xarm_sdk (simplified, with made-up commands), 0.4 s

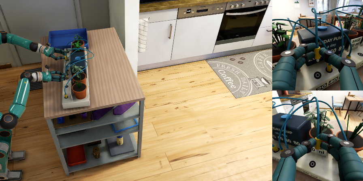R 636 27 179, 89 32 -32, 36 -93 5, 5, tips 0 -11 144, 12 11 146, -12 12 147. L 624 268 157, 90 -41 -16, -42 -90 -8, 6, tips 0 11 144, 12 -11 146, -12 -12 146. Base. Camera 870 -1309 1293, 14 70 -70, 99 -17 2
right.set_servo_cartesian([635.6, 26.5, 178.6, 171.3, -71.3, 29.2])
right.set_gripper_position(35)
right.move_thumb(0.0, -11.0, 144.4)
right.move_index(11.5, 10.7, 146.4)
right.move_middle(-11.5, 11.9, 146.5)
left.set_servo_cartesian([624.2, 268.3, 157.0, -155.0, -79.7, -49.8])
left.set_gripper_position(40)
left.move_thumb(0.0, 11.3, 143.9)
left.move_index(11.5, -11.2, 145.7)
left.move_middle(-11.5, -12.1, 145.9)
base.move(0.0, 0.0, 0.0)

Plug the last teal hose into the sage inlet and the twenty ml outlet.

right.set_servo_cartesian([625.5, 45.7, 117.2, 139.0, -81.8, 65.0])
right.set_gripper_position(0)
right.move_thumb(0.0, 19.6, 125.1)
right.move_index(11.5, -13.6, 133.7)
right.move_middle(-11.5, -14.4, 132.9)
left.set_servo_cartesian([621.1, 269.8, 113.5, -124.7, -83.0, -70.7])
left.set_gripper_position(0)
left.move_thumb(0.0, -17.6, 125.9)
left.move_index(11.5, 12.0, 133.7)
left.move_middle(-11.5, 11.6, 133.9)
base.move(0.1, -0.2, 0.0)
